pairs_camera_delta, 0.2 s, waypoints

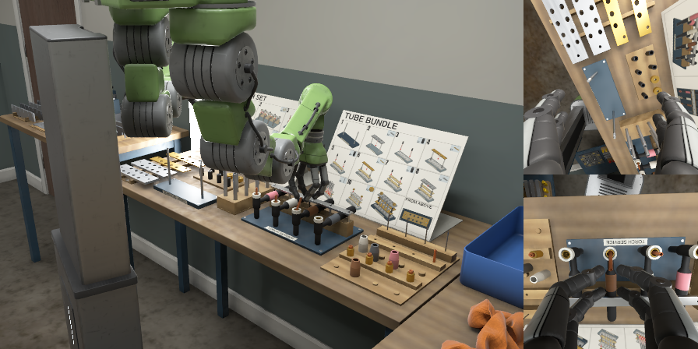R 120 53 1438, -7 96 28, -71 -24 66, 16, tips 18 -16 147, 18 16 147, -18 16 147, -18 -16 146. L -255 -158 1717, 0 93 36, 92 -14 37, 126, tips 18 74 147, 18 -74 147, -18 -74 147, -18 74 147. Base. Camera 1529, 0 -93 -35

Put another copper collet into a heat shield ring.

R: position x=-2 y=+7 z=+0 grip=-1 thumb thumb_x=+0 thumb_y=+0 thumb_z=+0 index index_x=+0 index_y=+0 index_z=+0 middle middle_x=+0 middle_y=+1 middle_z=+0 ring ring_x=+0 ring_y=+0 ring_z=+0 | L: position x=+0 y=+0 z=+0 | base forward=+0 left=+0 turn_left=+0.0
